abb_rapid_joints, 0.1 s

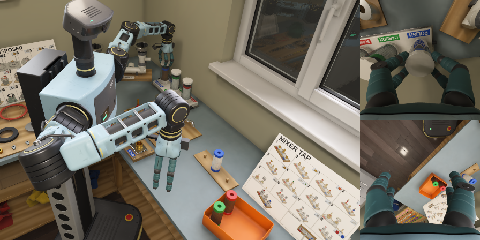R joints 147 59 -123 110 -59 99 135, 400 -265 402, 0 0 -100, 0 100 0, 112, tips 19 -66 131, 19 66 131, -19 66 131, -19 -66 131. L joints 74 103 -93 48 105 -79 -110, 183 775 171, 0 0 -100, -60 80 0, 41, tips 19 28 130, 19 -29 131, -19 -29 131, -19 29 131. Torso joints 718. Base. Camera 488 -850 1061, -9 77 -63, 98 17 8
T_ROB_R: MoveAbsJ [147.1,59.3,-122.8,109.7,-58.9,98.6,134.6], vmax, fine, tool0;
T_ROB_R: g_MoveTo 111.7;
T_ROB_R: Set_thumb [18.6,-65.8,131.2];
T_ROB_R: Set_index [18.6,65.7,131.2];
T_ROB_R: Set_middle [-18.6,65.7,131.2];
T_ROB_R: Set_ring [-18.6,-65.7,131.2];
T_ROB_L: MoveAbsJ [74.0,102.6,-92.6,47.9,104.9,-78.9,-109.7], vmax, fine, tool0;
T_ROB_L: g_MoveTo 40.7;
T_ROB_L: Set_thumb [19.5,28.3,130.0];
T_ROB_L: Set_index [18.6,-28.5,130.7];
T_ROB_L: Set_middle [-18.6,-29.5,130.7];
T_ROB_L: Set_ring [-18.6,29.4,130.9];
Set_torso [717.9];
Set_base [0.0,0.0,0.0];

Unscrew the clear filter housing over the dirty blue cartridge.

T_ROB_R: MoveAbsJ [147.0,59.2,-122.8,109.6,-59.0,98.6,134.6], vmax, fine, tool0;
T_ROB_L: MoveAbsJ [72.7,102.3,-91.7,47.5,105.4,-78.9,-83.3], vmax, fine, tool0;
T_ROB_L: g_MoveTo 25.9;
T_ROB_L: Set_thumb [18.1,7.7,123.0];
T_ROB_L: Set_index [18.6,3.8,117.7];
T_ROB_L: Set_middle [-18.6,3.8,117.3];
T_ROB_L: Set_ring [-18.6,-4.8,116.9];
Set_base [0.1,-0.1,0.0];
